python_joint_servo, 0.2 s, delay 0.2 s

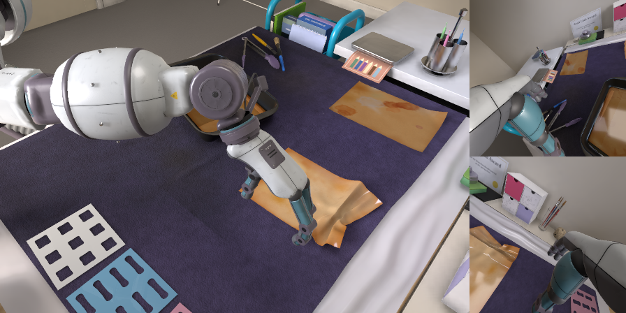R joints -44 112 92 62 65 -69 41, 851 -793 898, 1 0 -100, 71 -70 0, 110, tips 21 -7 153, 30 124 155, 6 123 155. L joints 140 26 -74 102 67 -98 71, 775 -35 1042, 0 0 -100, -100 0 0, 119, tips 22 14 152, 30 -130 154, 6 -130 154. Torso joints 222. Camera 750 -1196 1438, 4 71 -70, 100 -3 3
right.servo_j([-0.772, 1.951, 1.611, 1.080, 1.130, -1.210, 0.717])
right.gripper.move(0.110)
right.move_thumb(0.021, -0.007, 0.153)
right.move_index(0.030, 0.124, 0.155)
right.move_middle(0.006, 0.123, 0.155)
left.servo_j([2.437, 0.453, -1.290, 1.776, 1.178, -1.713, 1.237])
left.gripper.move(0.119)
left.move_thumb(0.022, 0.014, 0.152)
left.move_index(0.030, -0.130, 0.154)
left.move_middle(0.006, -0.130, 0.154)
torso.move(0.222)

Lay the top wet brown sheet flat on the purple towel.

finish()
